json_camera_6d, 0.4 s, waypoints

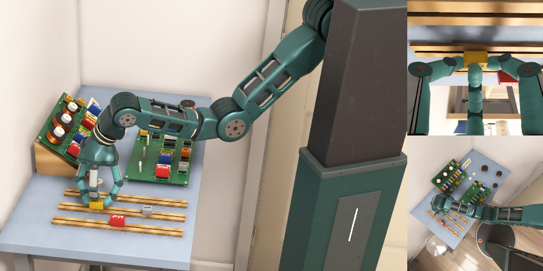R -259 157 1461, -9 98 16, 85 16 -51, 23, tips 0 -25 152, 22 13 151, 8 -5 136. Base. Camera 949, 7 -85 -52
{"arm": {"position": [-0.259, 0.157, 1.461], "rotation": [0.524, -0.088, 0.847, 0.847, 0.160, -0.507], "gripper": 0.023, "thumb": [0.000, -0.025, 0.152], "index": [0.022, 0.013, 0.151], "middle": [0.008, -0.005, 0.136]}, "base": [0.000, 0.000, 0.000]}

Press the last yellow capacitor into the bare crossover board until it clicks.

{"arm": {"position": [-0.258, 0.148, 1.456], "rotation": [0.524, -0.088, 0.847, 0.847, 0.160, -0.507], "gripper": 0.005, "thumb": [0.000, -0.004, 0.142], "index": [-0.004, -0.002, 0.137], "middle": [-0.001, 0.000, 0.142]}, "base": [0.000, 0.000, 0.000]}
